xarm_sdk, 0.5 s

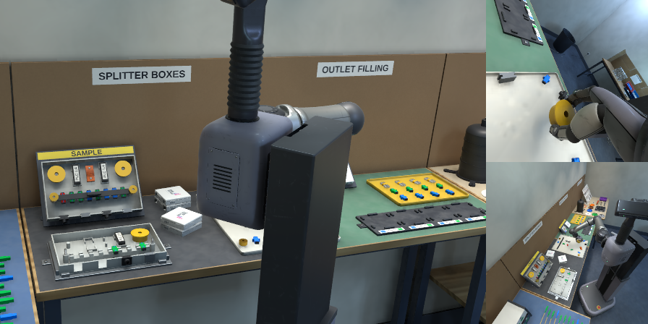R 104 -478 75, 1 0 -100, -97 26 -1, 36, tips 13 15 104, 20 64 105, 6 64 105, -8 34 53. Base. Camera -486 1126 857, 40 -85 -36, -89 -44 6
arm.set_servo_cartesian([104.0, -478.2, 75.4, -179.6, 0.2, -105.1])
arm.set_gripper_position(385)
arm.move_thumb(12.8, 15.3, 104.3)
arm.move_index(20.3, 64.4, 105.2)
arm.move_middle(5.6, 64.3, 105.0)
arm.move_ring(-8.1, 33.7, 53.0)
base.move(0.0, 0.0, 0.0)

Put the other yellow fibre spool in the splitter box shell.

arm.set_servo_cartesian([213.6, -372.0, 94.6, -179.9, 0.1, -121.0])
arm.set_gripper_position(222)
arm.move_thumb(13.9, 27.3, 102.0)
arm.move_index(19.3, 56.2, 104.2)
arm.move_middle(5.5, 57.2, 103.9)
arm.move_ring(-8.1, 33.7, 49.1)
base.move(-0.1, -0.2, 0.0)
